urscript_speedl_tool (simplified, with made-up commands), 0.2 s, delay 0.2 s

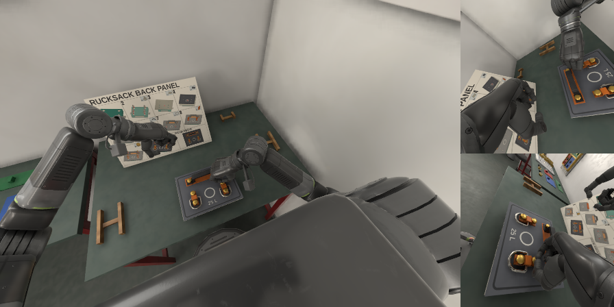R -32 567 259, 0 100 0, -100 0 3, 0, tips 17 40 105, 19 52 107, 6 44 74, -10 41 66, -21 39 60. L -233 442 320, 1 100 0, -77 0 -64, 15, tips 17 -26 106, 17 -68 108, 7 -43 74, -10 -40 66, -21 -39 60. Base. Head -23 55. Camera 1464, 0 82 57, 100 0 0

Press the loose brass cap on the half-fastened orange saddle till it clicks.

right: speedl(in_tool([0.042, -0.016, -0.045, 0.00, 0.00, -0.58]), a=5)
right: rq_move(255)
right: set_thumb([0.023, 0.100, -0.080])
right: set_index([0.025, -0.095, -0.074])
right: set_middle([0.000, -0.001, -0.016])
right: set_ring([0.000, 0.000, -0.016])
right: set_little([-0.001, 0.000, -0.010])
left: speedl(in_tool([0.000, 0.000, 0.000, 0.00, 0.00, 0.00]), a=5)
left: rq_move(216)
left: set_thumb([0.000, 0.000, 0.000])
left: set_index([0.000, 0.000, 0.000])
left: set_middle([0.000, 0.000, 0.000])
left: set_ring([0.000, 0.000, 0.000])
left: set_little([0.000, 0.000, 0.000])
set_base([0.000, 0.000, 0.00])
set_head([0.00, 0.00])
